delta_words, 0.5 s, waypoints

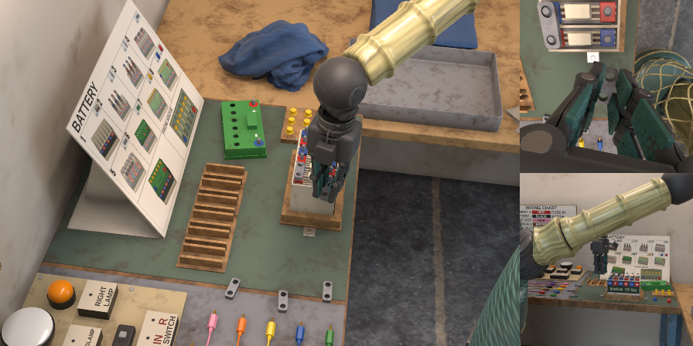R 141 990 977, 0 100 0, 90 0 -43, 16. Camera 1133, 1 70 71, 100 -2 0

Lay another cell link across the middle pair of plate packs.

R left 27 up 19 away 78 ccw 11 close 16
